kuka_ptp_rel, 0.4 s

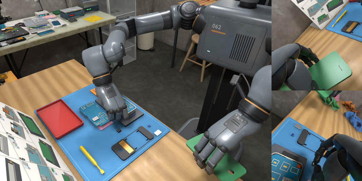R joints 57 59 -47 95 98 -71 -33, 607 -163 848, -3 -7 -100, 27 96 -7, 0, tips 17 37 108, 25 55 109, 6 45 64, -14 43 57. L joints 61 76 -50 105 -102 63 -155, 569 164 911, -1 1 -100, -94 34 1, 67, tips 17 -6 124, 27 -90 125, 6 -90 125, -16 -90 121. Torso joints 521. Camera 933 226 1355, -58 -54 -61, -67 74 -1

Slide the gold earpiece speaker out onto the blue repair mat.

R: PTP_REL {A1 1.87, A2 -8.11, A3 -2.31, A4 -11.35, A5 -2.38, A6 0.84, A7 -4.62}
L: PTP_REL {A1 0.03, A2 0.09, A3 0.04, A4 0.21, A5 -0.04, A6 0.05, A7 0.16}
L: GRIP(52.0)
